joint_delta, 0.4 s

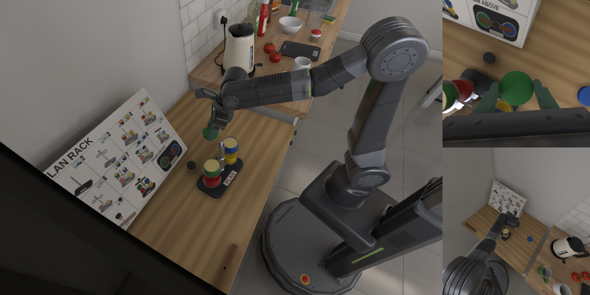R joints -40 27 82 3 52 -9, 516 315 141, 23 25 -94, 75 -67 0, 58. Torso joints 370. Camera 76 671 757, 45 -42 -78, -67 -74 2

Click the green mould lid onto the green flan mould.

R411492457496550509490
